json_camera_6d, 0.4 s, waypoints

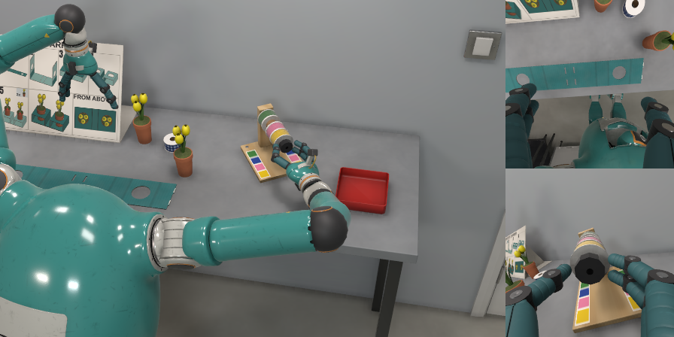R 95 -57 1791, -35 -61 71, 91 -2 42, 46, tips 0 -32 145, 12 31 146, -12 31 146. L -435 -184 1705, 2 75 66, 95 20 -25, 126, tips 0 75 145, 12 -74 147, -12 -74 147. Base. Camera 1272, -2 -75 -66
{"right": {"position": [0.095, -0.057, 1.791], "rotation": [0.246, -0.789, -0.563, 0.906, -0.021, 0.424], "gripper": 0.046, "thumb": [0.000, -0.032, 0.145], "index": [0.012, 0.031, 0.146], "middle": [-0.012, 0.031, 0.146]}, "left": {"position": [-0.435, -0.184, 1.705], "rotation": [0.321, -0.634, 0.704, 0.947, 0.197, -0.255], "gripper": 0.126, "thumb": [0.000, 0.075, 0.145], "index": [0.012, -0.074, 0.147], "middle": [-0.012, -0.074, 0.147]}, "base": [0.000, 0.000, 0.000]}

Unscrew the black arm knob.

{"right": {"position": [0.095, -0.057, 1.791], "rotation": [0.252, -0.789, -0.560, 0.904, -0.015, 0.428], "gripper": 0.037, "thumb": [0.000, -0.028, 0.145], "index": [0.012, 0.026, 0.146], "middle": [-0.012, 0.027, 0.146]}, "left": {"position": [-0.435, -0.184, 1.705], "rotation": [0.321, -0.634, 0.704, 0.947, 0.197, -0.255], "gripper": 0.126, "thumb": [0.000, 0.075, 0.145], "index": [0.012, -0.074, 0.147], "middle": [-0.012, -0.074, 0.147]}, "base": [0.000, 0.000, 0.000]}
